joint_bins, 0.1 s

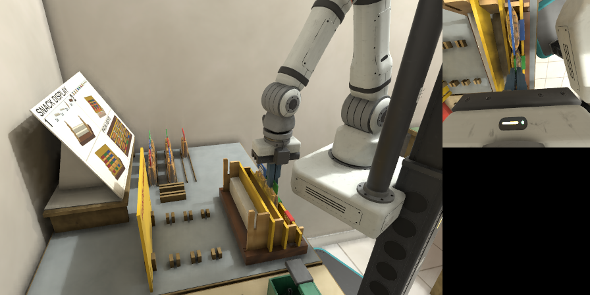R joints -83 13 135 0 32 108, 103 354 130, 0 0 -100, -42 -91 0, 2. Torso joints 495. Base. Camera -288 836 537, 70 -55 -45, -62 -79 0

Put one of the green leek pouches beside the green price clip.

128 128 128 128 128 128 37 128 128 128 128
